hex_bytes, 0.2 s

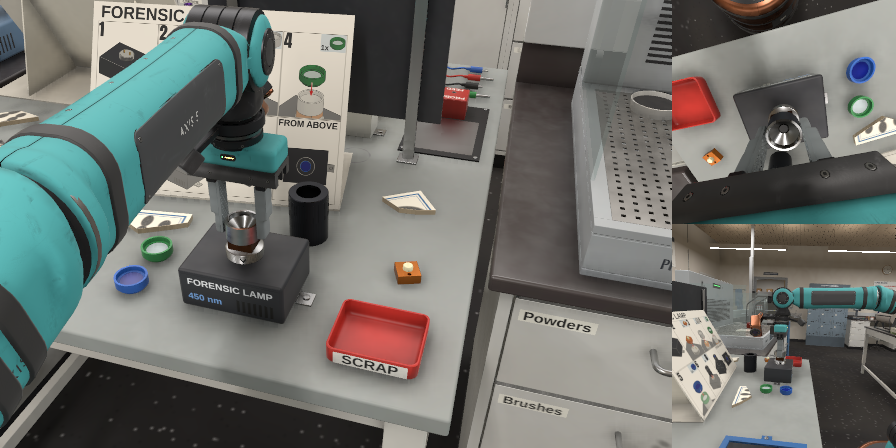R -109 455 647, 0 100 0, -96 0 27, 43. Camera 561, 1 57 82, 100 -2 0

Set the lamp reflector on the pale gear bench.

7FC7FE7CF800800800B1D
